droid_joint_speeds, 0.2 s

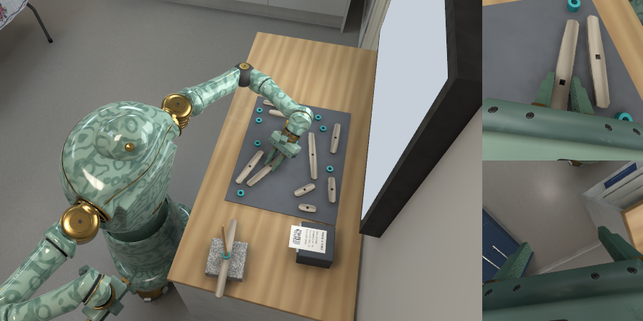R joints 83 96 -38 140 160 -132 101, 338 -366 121, 0 0 -100, 9 100 0, 110. L joints 91 75 -76 97 -85 103 -120, 477 323 23, -20 -64 -74, -96 30 1, 27. Torso joints 145. Base. Camera 770 -401 1239, -28 47 -84, 87 49 -1

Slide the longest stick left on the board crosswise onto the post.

[0.00, 0.00, 0.00, 0.00, 0.00, 0.00, 0.00, 0.00, 0.00, 0.00, 0.00, 0.00, 0.00, 0.00, 0.00, 1.00, 0.000, 0.000, 0.000, 0.00]
